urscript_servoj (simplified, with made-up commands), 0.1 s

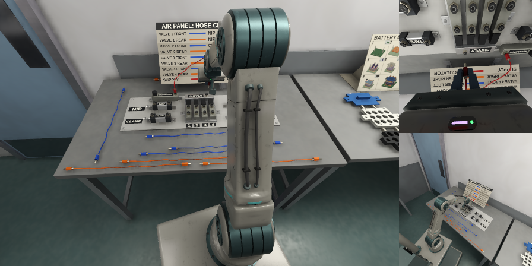R joints 11 25 -1 102 0 16 0, 674 -130 165, 58 -13 -80, 21 98 -1, 13. Torso joints 499. Base. Camera -3 127 655, 61 -19 -77, -30 -96 0
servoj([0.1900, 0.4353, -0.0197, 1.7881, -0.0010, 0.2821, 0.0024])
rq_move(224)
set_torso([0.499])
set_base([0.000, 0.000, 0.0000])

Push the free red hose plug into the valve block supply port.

servoj([0.1052, 0.5519, -0.1116, 1.7474, -0.0264, 0.1377, 0.0960])
rq_move(254)
set_base([0.000, 0.000, -0.0001])
